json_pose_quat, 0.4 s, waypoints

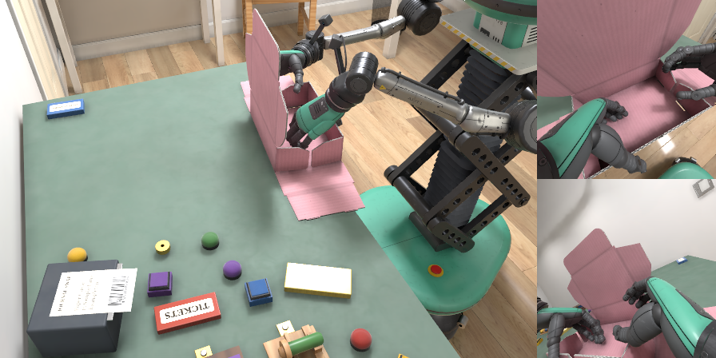R 504 -101 880, 32 92 -23, 91 -23 34, 48, tips 16 15 125, 21 78 126, 4 79 125, -13 79 121, -29 83 110. L 479 31 835, -34 -35 -87, -94 20 29, 84, tips 17 5 125, 21 -93 126, 5 -95 125, -8 -95 120, -28 -95 107. Base. Camera 886 799 1482, -26 -69 -68, -93 36 0
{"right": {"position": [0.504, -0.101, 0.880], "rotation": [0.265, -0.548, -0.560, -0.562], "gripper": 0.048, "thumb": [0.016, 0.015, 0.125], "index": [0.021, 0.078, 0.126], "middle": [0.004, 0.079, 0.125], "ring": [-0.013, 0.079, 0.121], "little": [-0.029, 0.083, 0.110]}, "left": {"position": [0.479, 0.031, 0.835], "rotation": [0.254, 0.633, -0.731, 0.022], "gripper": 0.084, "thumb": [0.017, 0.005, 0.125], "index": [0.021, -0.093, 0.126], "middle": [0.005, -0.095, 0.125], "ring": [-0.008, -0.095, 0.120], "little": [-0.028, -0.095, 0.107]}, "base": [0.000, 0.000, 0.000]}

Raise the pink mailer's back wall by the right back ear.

{"right": {"position": [0.505, -0.099, 0.867], "rotation": [0.252, -0.538, -0.569, -0.569], "thumb": [0.014, 0.015, 0.125], "ring": [-0.016, 0.072, 0.120], "little": [-0.027, 0.081, 0.110]}, "left": {"position": [0.476, 0.033, 0.817], "rotation": [0.274, 0.637, -0.720, 0.003], "gripper": 0.071, "thumb": [0.015, 0.000, 0.126], "index": [0.021, -0.095, 0.126], "middle": [0.004, -0.098, 0.125], "ring": [-0.012, -0.093, 0.122]}}
